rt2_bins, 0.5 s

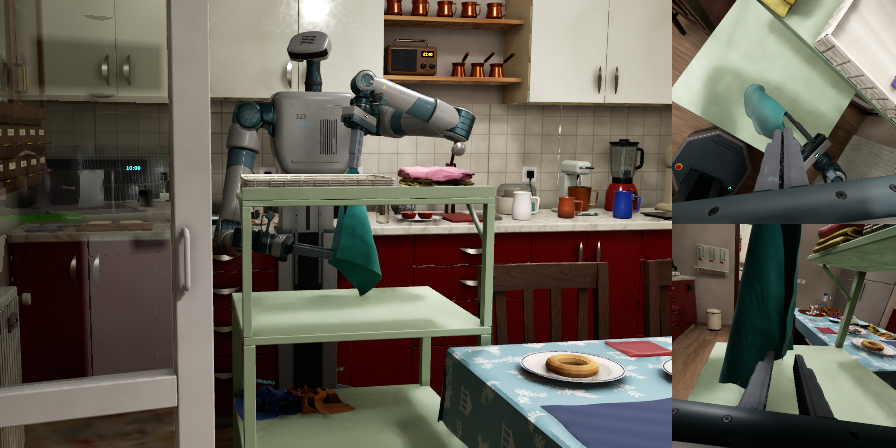R 592 -44 942, 25 96 -16, 97 -25 0, 28. L 565 36 1207, 24 -17 -96, 66 -70 29, 2. Base. Camera 2793 -467 1301, -97 20 -12, 20 98 1

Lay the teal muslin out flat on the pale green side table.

0 133 143 127 128 127 118 199 128 128 128 128 128 128 254 128 128 128
